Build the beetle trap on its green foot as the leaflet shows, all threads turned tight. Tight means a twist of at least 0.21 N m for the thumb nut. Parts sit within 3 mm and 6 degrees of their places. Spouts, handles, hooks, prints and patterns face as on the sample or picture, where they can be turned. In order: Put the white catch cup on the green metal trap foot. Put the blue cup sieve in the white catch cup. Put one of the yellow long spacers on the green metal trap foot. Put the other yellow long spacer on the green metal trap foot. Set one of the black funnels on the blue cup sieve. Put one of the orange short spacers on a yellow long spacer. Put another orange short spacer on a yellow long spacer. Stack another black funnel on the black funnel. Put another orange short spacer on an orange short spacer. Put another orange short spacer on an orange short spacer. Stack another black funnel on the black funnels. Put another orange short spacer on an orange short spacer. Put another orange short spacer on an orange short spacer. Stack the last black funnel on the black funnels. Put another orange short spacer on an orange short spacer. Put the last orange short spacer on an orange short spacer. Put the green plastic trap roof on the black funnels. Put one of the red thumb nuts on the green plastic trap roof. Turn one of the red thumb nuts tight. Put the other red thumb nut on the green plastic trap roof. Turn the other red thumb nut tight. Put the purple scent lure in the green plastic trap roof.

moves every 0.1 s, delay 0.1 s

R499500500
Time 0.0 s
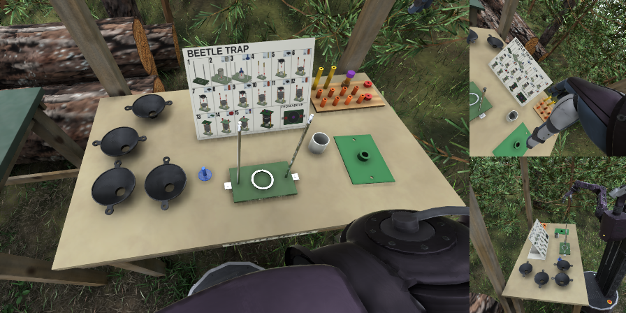C557 R580538335500600500463500593081t513490603i518589604m503590605r489590602l476588586e606513253

B502496500
B507487501
B513475502
R501502505 B518464502
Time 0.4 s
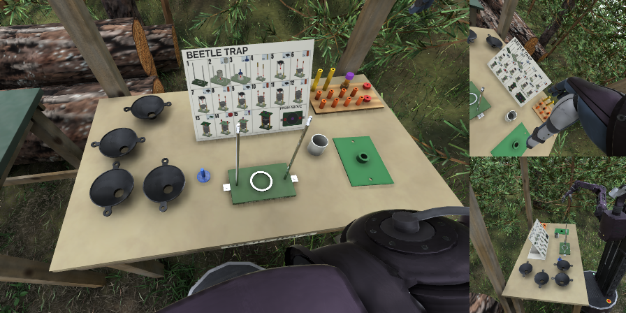C557 R580537336500600500463500593081t513490603i518589604m503590605r489590602l476588586e607513255

B523455503
B525450503
B525451503
B524454503
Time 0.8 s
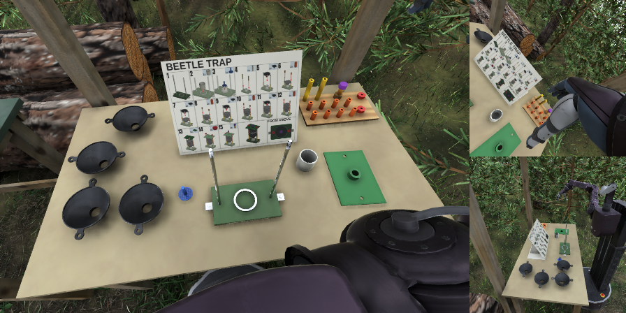C557 R580538335500600499463500593081t513490603i518589604m503590605r489590602l476588586e606513253

B520461503
B515471502
B509483501
hold
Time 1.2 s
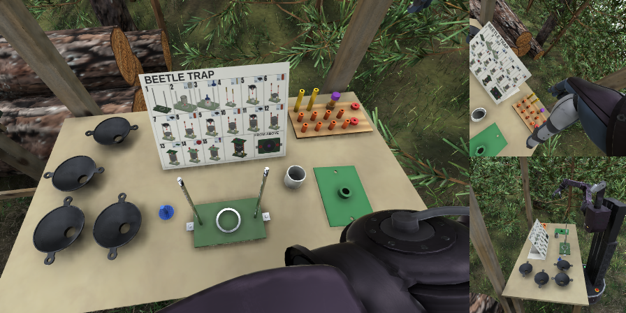C558 R579538335500600499463501593081t513490603i518589604m503590605r489590602l476588586e605512252

hold
hold
hold
hold
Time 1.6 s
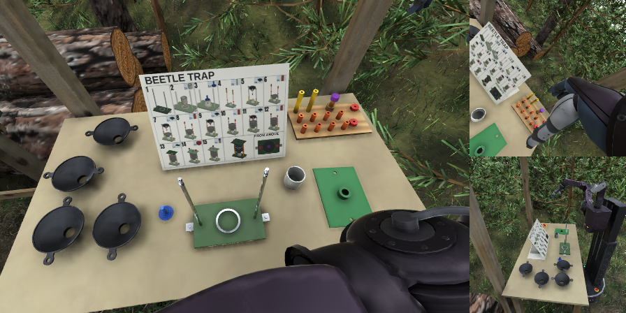C557 R580537335500600500463500593081t513490603i518589604m503590605r489590602l476588586e606513253

hold
hold
hold
hold
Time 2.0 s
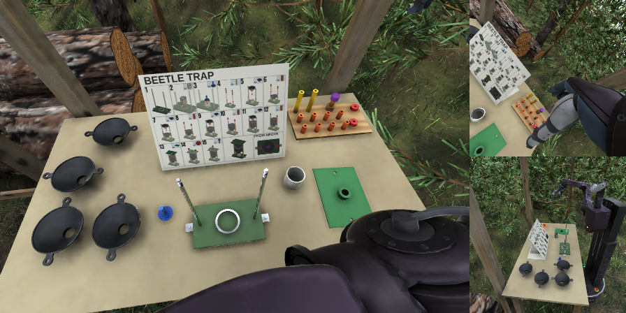C557 R580538335500600500463500593081t513490603i518589604m503590605r489590602l476588586e606513253

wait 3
Ri501500500r500487501l500496502
Ri502500500m501500500r500463494l502476506
Rm502500500r502447471l505451493
Rr502458456l506449470
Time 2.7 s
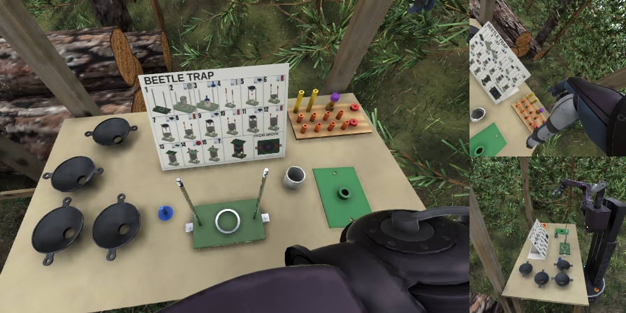C557 R580538335500600500463500593081t513490603i519589604m504590605r489565601l477574591e606513253

Rr502481462l504469460
Rr501496482l502491471
Rl499502489
Rr500500498l501500498
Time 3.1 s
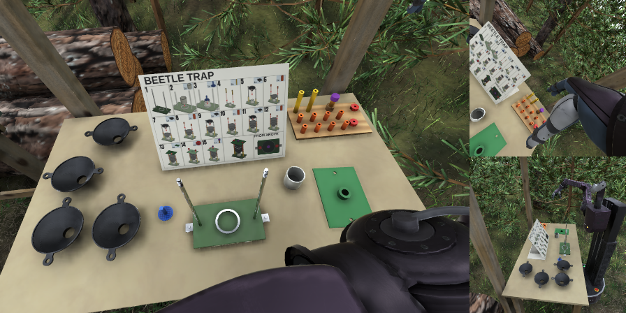C557 R580538335500600500463500593081t513489603i520589604m505590605r492534559l482532553e606513253

R498503502500498499500r500500496l500501497
R495512506498493497500
R491527512496485495500r500500498l500500499e503509522
R487545518495476493500l500500499e504516532
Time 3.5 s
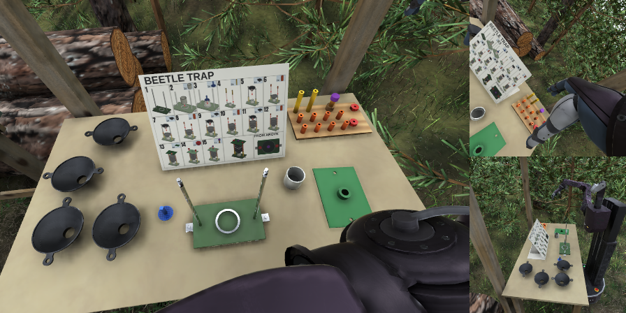C557 R579541337503600498457503590081t513489603i520589604m505590605r492534556l482533550e606514258

R482562520494468491500e504525541
R478578518493461491500e503535548
R473591513493456493500e501545550
R470600504494452497500l500500501e499555546
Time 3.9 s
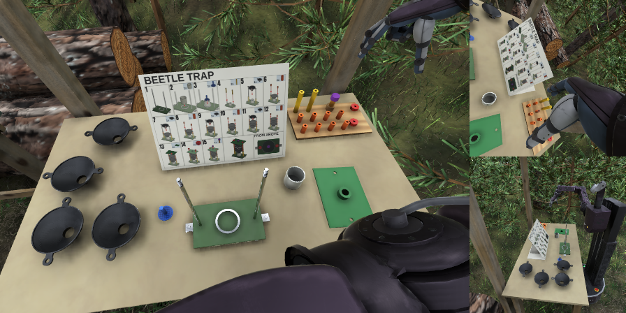C557 R573567344516599493422517560081t513489603i520589604m505590605r492534556l482533550e608527275

R467603493495452502500e496560538
R467600482496454506500
R467593473498458508500
R469580468499464510500e492558507
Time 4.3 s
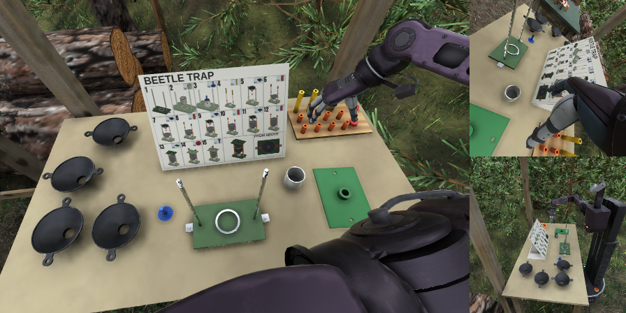C557 R560608340515599497401515500081t513489603i520589604m505590605r492534556l482533550e605552287

R472566467500471511500
R478549471500478510500
R485531480500486507500
R492515489500493503500
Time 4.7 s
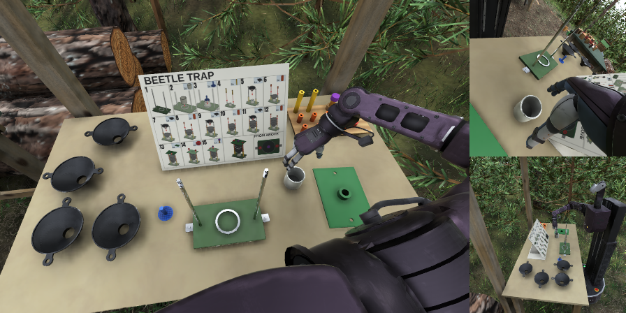C557 R550633328502600500407502463081t513489603i520589604m505590605r492534556l482533550e603568287

hold
hold
hold
hold
hold
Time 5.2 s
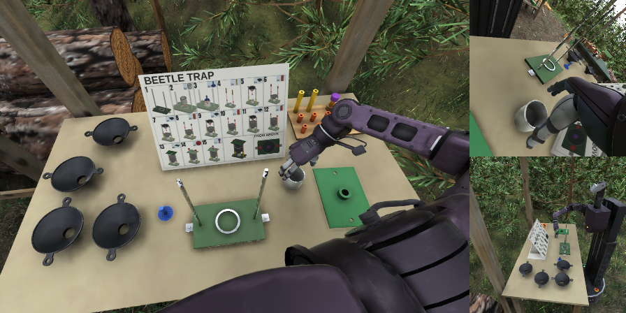C557 R548635327500600500408500460081t513489603i520589604m505590605r492534556l482533550e602569287

R499499500
hold
R499499500
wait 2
R499500500t500501500i500499500m500499500
R499505500t500505501i500492501m500495500
R499512500
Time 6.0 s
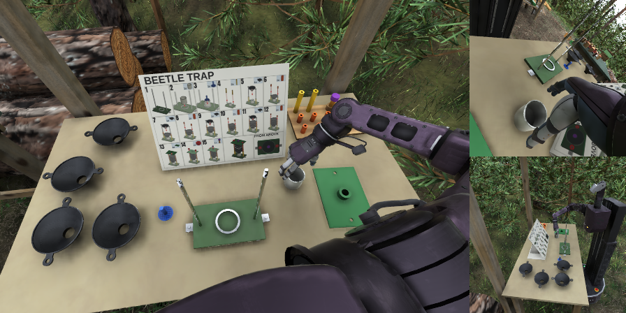C557 R548635327500600500408500460081t513491604i520586605m505588605r492534556l482533550e602570287

R499519500500500501500t500508501i500493501m500495500
R499523500t500507500i500495500m500495500
R499522500501500500500t500506500i500495500m500495500
R499517500t500505500i500496500m500495500
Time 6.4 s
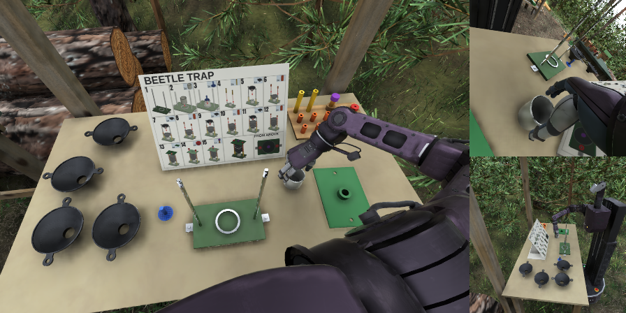C557 R548644327499600500408499460067t513500604i520578605m505582605r492534556l482533550e600576287

R499509500t500506500i500495500m500495500
Rt500506500i500495500m500495500
Rt500505500m500495500
Rt500505500i500496500m500495500
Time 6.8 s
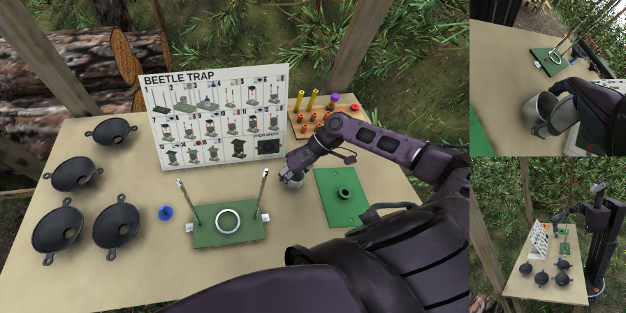C557 R548646327500600500408500460056t513506604i520572605m505576605r492534556l482533550e599577287

Rt500505500i500495500m500495500
Rt499500500i501500500m500495500
Rt500499500m500495500
Ri500501500m500495500
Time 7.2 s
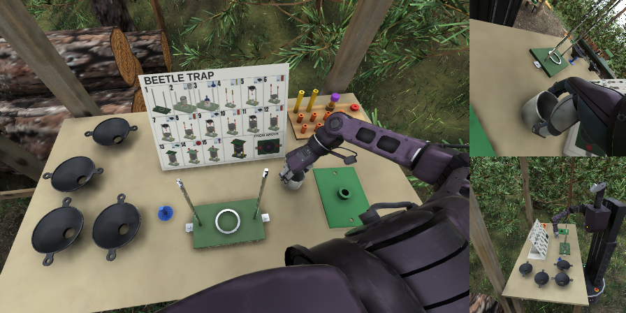C557 R548646327500600500408500460052t512506604i520572605m505570605r492534556l482533550e599577287

Rt501504500i499498500m500499500
R500498499t501515499i499494500m500496499r500500498l501500498
R500491499t501524497i499490499m500492498
R498482500t501524496i499489499m500489497r500500497
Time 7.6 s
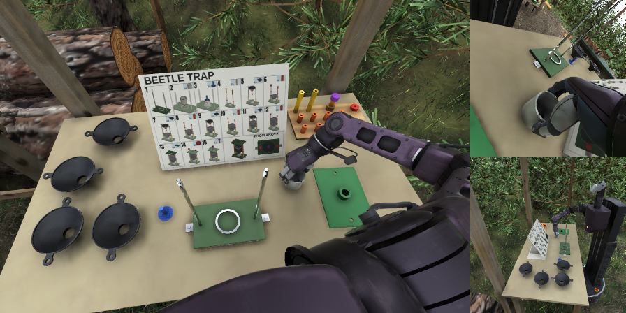C557 R548645327500600501408500460049t513509604i520571605m505570605r492534555l482533549e600576287

R493469500500499500500t501524496i499487498m500487497l501500498
R485461500500497500500r500500498
R466463500500492500500i499487499r500500498l500500498e491499515
R446471499499487500500r500500498l500500498e478511527
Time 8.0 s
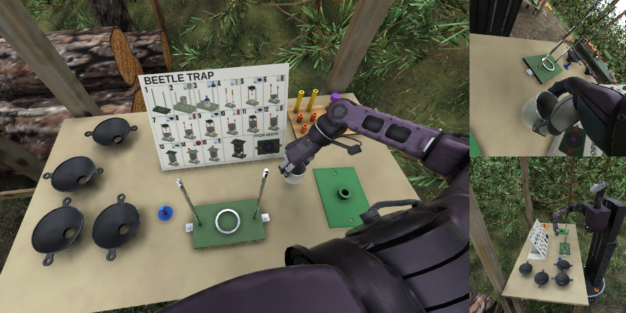C557 R542632327500600501410500456048t513509604i520570605m505569605r492534552l483533547e600572289

R433478496499484500500e468514536
R431483490500482500500t501524496r500500498l500500498e463510539
R432489480500481501500e461505538
R436497471500479501500e459502536
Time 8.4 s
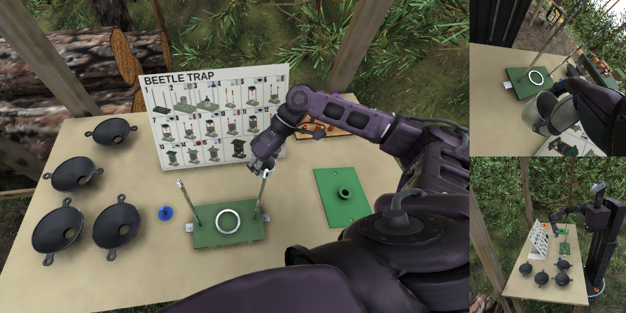C557 R516625323500600500424500435048t512509604i520570605m505569605r492533550l482533545e586576304

R444506460500478501500m500489498r500501498l500501499e461499531
R456514451500477500500e463498525
R473523447500478500500e472503515
R487528449500480501500e480511506
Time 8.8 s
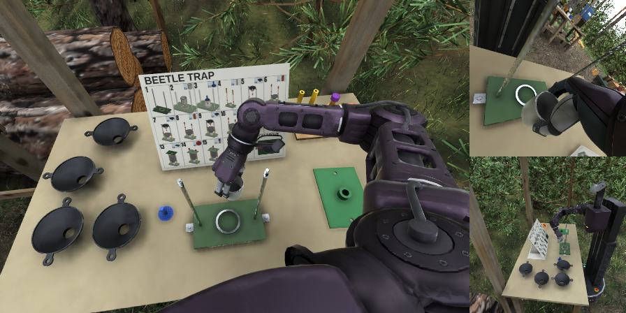C557 R498630306500600500447500415048t512509604i520570605m505569605r492534548l482534544e571577315

R496525461500485501500r500501499l500501499
R500517475500491501500
R500508488500496500500
R500503495
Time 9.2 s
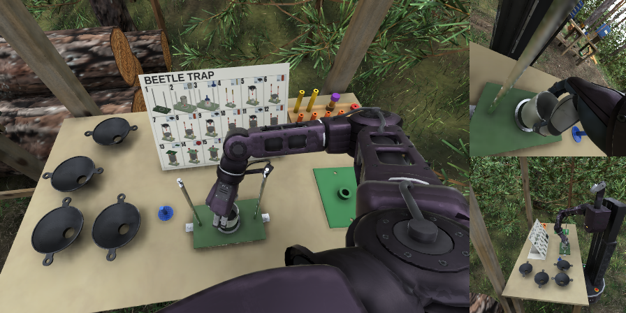C557 R497638294499600500461500408048t512509604i520570605m505569605r492535547l482535543e568581315

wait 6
R499500499
hold
hold
R499505499499500500500
R499509499
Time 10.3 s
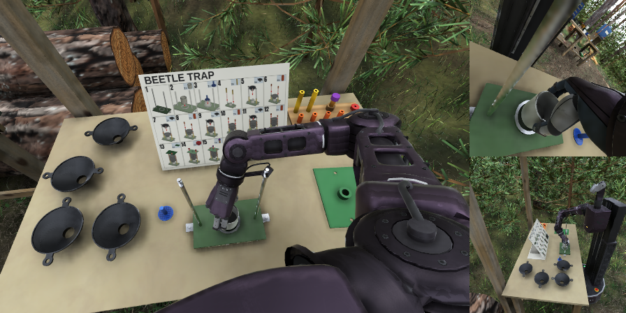C557 R497638294499600500461499408048t512509604i520570605m505569605r492535547l482535543e568581314

R499510499
R499507499
R499506500
R499507500
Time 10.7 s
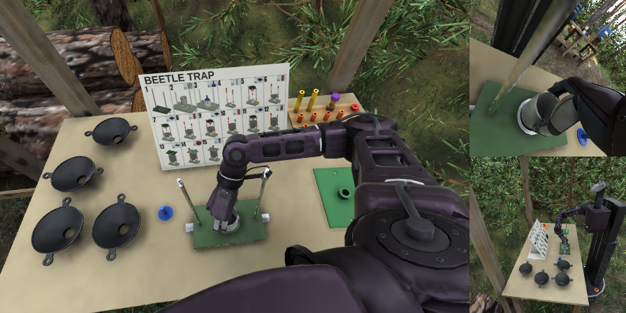C557 R497642294500600499461499408048t512509604i520570605m505569605r492535547l482535543e567583314

hold
hold
R500500499
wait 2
Rt501512499i500494500m500494499
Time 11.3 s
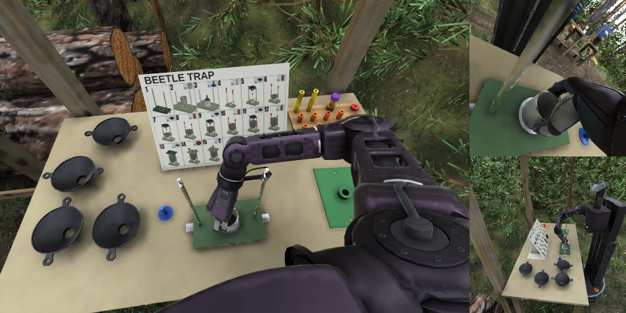C557 R497643294500600499461499408049t512508604i520571606m505569605r492535547l482535543e567583314

Rt501500500i500500501m500499500
Rt500498500i500502500m500502500
Rt500496500i500504500m500504500
Rt500490500i500510500m500510500r500500501l500500501
Ri500509500m500510500r500500503l500499503
R499500499t500494500i500505500m500506500r500499503
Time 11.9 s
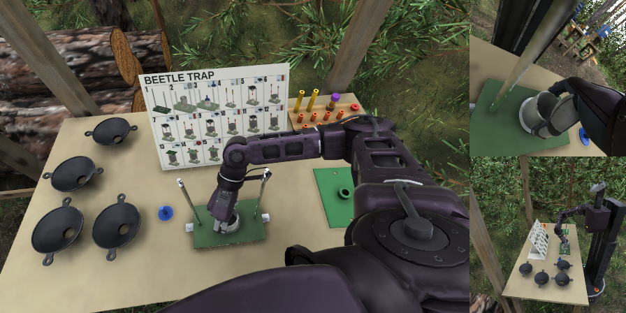C557 R497643294500600499461499408067t512499605i520580606m505578605r492535548l482535544e567583313

Rt500499500r500499506l501498504
Ri500499500l500500503
hold
Rl500500501
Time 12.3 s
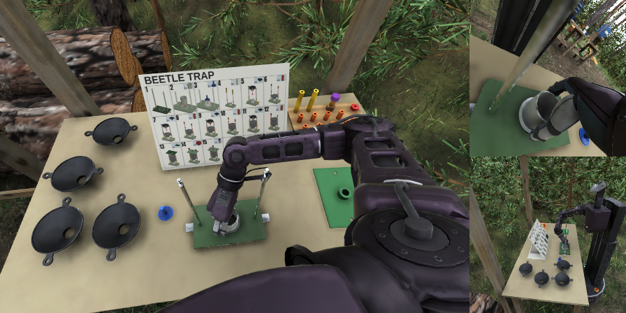C557 R497643294499600499461499408069t512498605i520580606m505580605r492534554l482534548e567584313

Rr500500501l501499502
R499495500
R499487500l500500501
R500480500
R500479499
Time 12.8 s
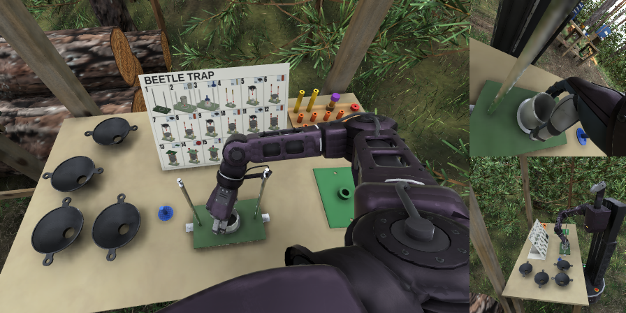C557 R497639294499600499461499408069t512498605i520580606m505580605r492534555l482533550e568582314

R500483499
R499491499
hold
hold
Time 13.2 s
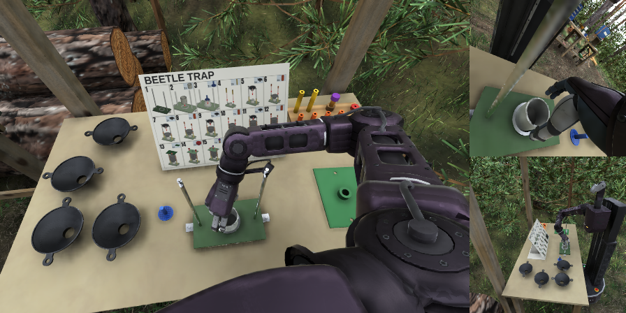C557 R497634294499600499461499408069t512498605i520580606m505580605r492534555l482533550e568580315

hold
R498497505499502500500t500511500i500490500m500488500
R495493513499505500500
R491487525499510500500t500511500i500491500m500488500
R485483534498515501500t500510500i500491500m500493500
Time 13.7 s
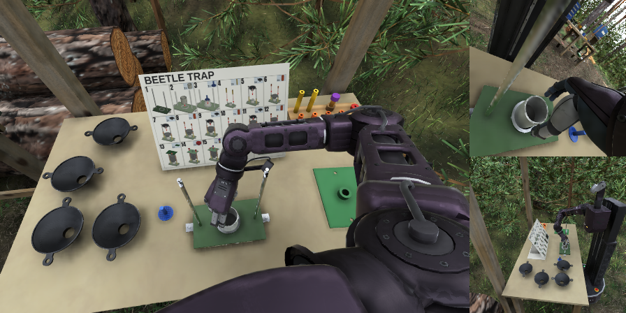C557 R496633298499600498457498410051t512507605i520571606m505570606r492534555l482533550e568579316

R476482538497519502500t500509500i500491500m500495500
R466484535497521503500t500503500i500495500m500495500
R453491524497522503500t500503500i500497500e474501509
R444500510497521503500t501503499i500497499m500497499e467506508
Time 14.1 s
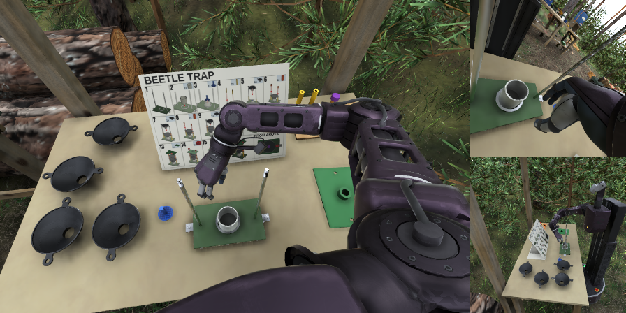C557 R485626312496600494435493425035t512515605i520563606m505563606r492534555l482533550e562578318

R441509494498517502500t501510498i499494498m500495498r500500499l500500499
R444516481499513502500t500501500i500500499m501500500r500500501l501500500
R451518474500509502500i500502500
R458518473500506502500m500502501l500500501
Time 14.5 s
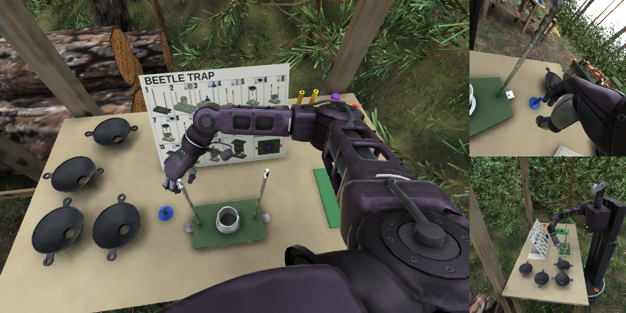C557 R463631309492599493420489441027t513520604i520560605m505560605r492534555l482533549e547584319

R471514478500503501500
R482509485500502501500
R491504492
hold
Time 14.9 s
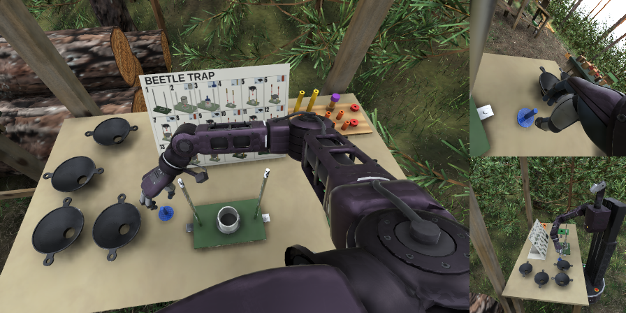C557 R453635302490599493417488445032t512517605i520562605m505561605r492534556l482533550e540588318

hold
hold
R499505499t500506500i500496500m500495500
R499510500
R498516499t500506500i500496500m500495500
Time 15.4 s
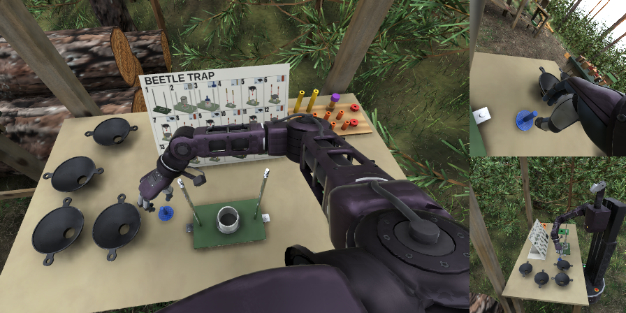C557 R452637302490599493417488445028t512519605i520560605m505559605r492534556l482533550e539589317

R497519499t500505500i500496500m500495500
R497518498t500504500i500496500m500495500
R498514499501500500500t500505500i500496500m500495500
R499507499t500505500i500496500m500495500
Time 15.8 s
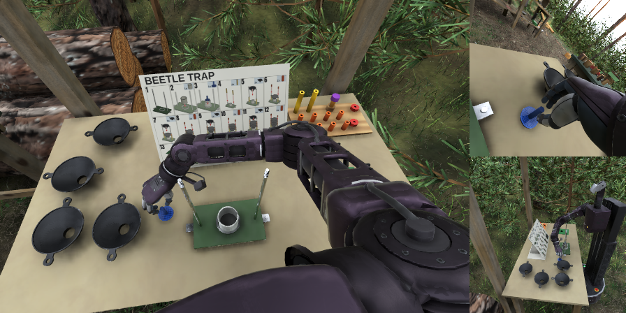C557 R451644302490599493418488445016t513526605i520555605m505553605r492534556l482533550e538592315

Rt500505500i500496500m500495500
Rt500505500i500496500m500495500
Rt500505500i500496500m500495500
Rt500501500i500499500m500494500
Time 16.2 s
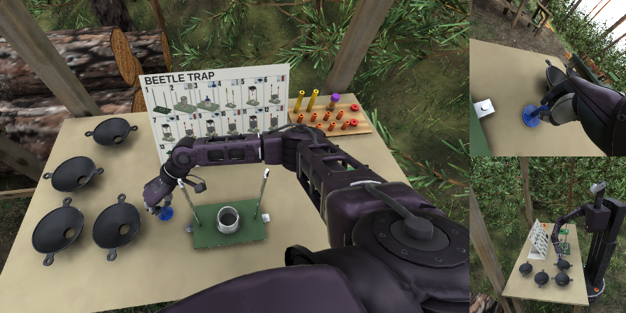C557 R451645302490599493418488445007t513530605i520551605m505548606r492534556l482533550e538592315

R500499499t500505498i499498499m500498499r500500499
R500492499t501510496i499496498m500497497r500500498l501500498e501494505
R500483500t501512495i499495498e502490507
R504470501t501509497r500500497e506484510
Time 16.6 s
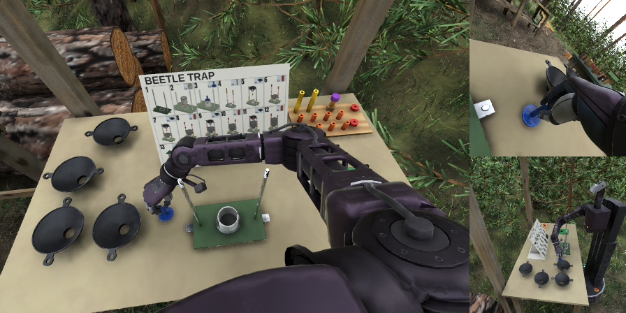C557 R451643302490599493418488445003t513532604i520551605m505545605r492534555l482533549e538590317

R511461503500499500500i499494498m500498499l500500498
R528462509500496500500r499500498l500500498
R545468514500493500500t501509497i499493498r499500498
R558474514499491499500t501510497m500497499r500500498l500500498
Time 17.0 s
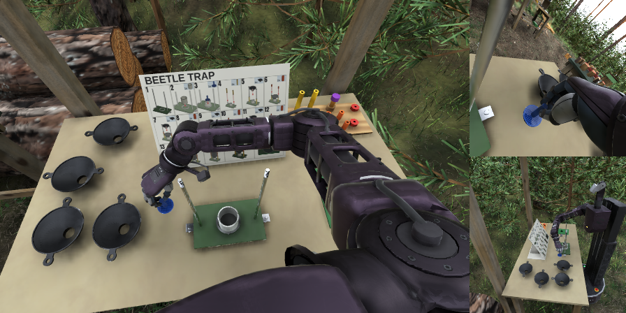C557 R459629305490599493419488442003t513533604i520551605m505545604r492534552l482533547e549582320

R563477510500490500500t501511496i498492498r500500498
R564482501500489500500r500500498l500500498
R561489491500488499500r500500498
R551499477499488499500i498491497r500501498l500501498e540488485
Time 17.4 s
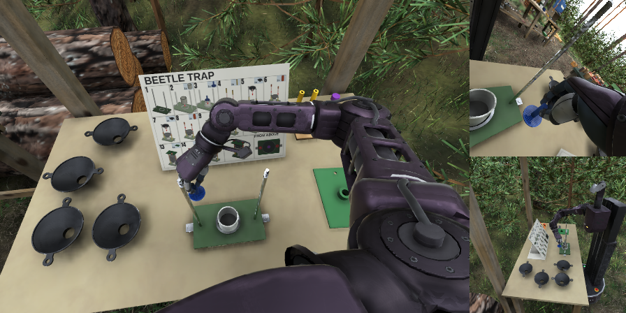C557 R484620307490599492428488432002t513533604i520552606m505544604r492534550l482533545e569576316

R537508467499489499500
R522512468499491499500
R511510477500494499500
R504506488i499490497m500499500r500501499l500501499
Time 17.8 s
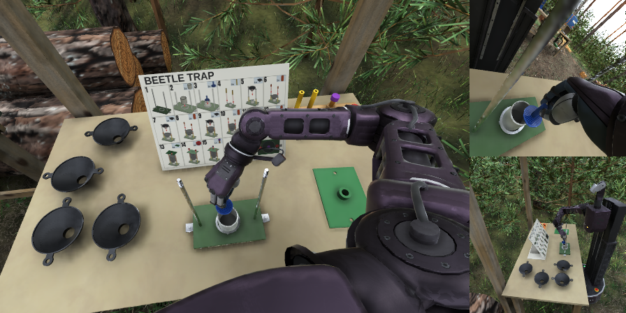C557 R497623297492599491438488423002t513533604i520552606m505544604r492535548l482534543e577575312

hold
hold
R499500499
hold
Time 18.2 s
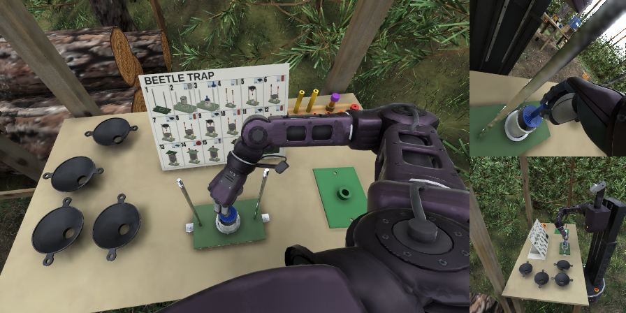C557 R498624295493599491439488422001t512534604i521551606m505544604r492536547l482535543e578575312

R498501499
R498504499
R498506500t503510497r499501499
R498506500
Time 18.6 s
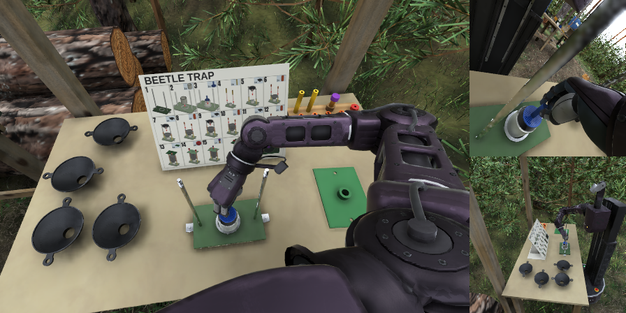C557 R498625294493599491439488422001t512534604i521551606m505544604r492536547l482535543e577576312

R498506499
R499506499t502507498i498492497m500501501
R500509499
R500513500
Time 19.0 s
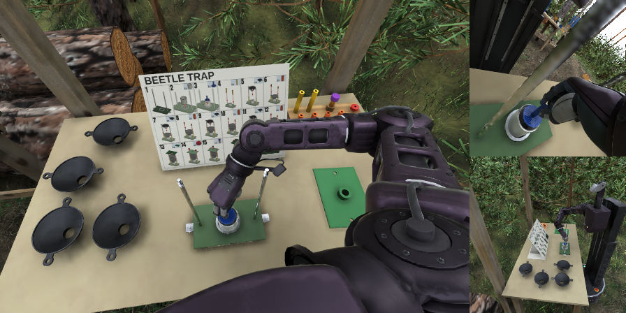C557 R497628295493599491439488422002t513533604i521551606m505544605r491536547l481535542e577577311

R499518500m500501500r500500501
R499523499
R499525499
R499522499
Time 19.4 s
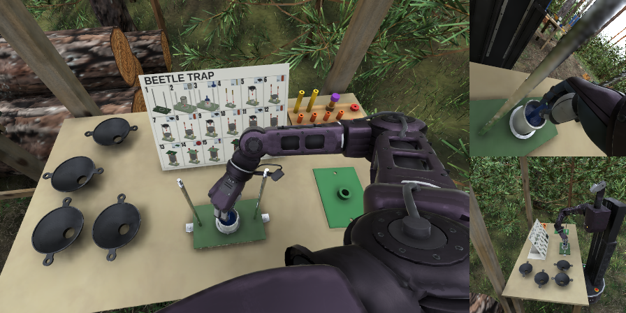C557 R497636294493599490439488422002t513533604i521551605m505544605r491536547l481535542e575581310

R500515500
hold
hold
hold
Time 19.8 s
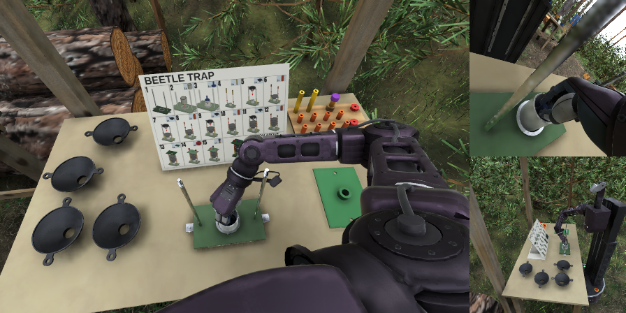C557 R497641295493599490439488422002t513533604i521551605m505544605r491536547l481535542e575583309

Rt501504499i499496499
R499500499t499500500i500499500m500501500
Rt500498500i500502500m500502500
Rt500496500i500504500m500505500
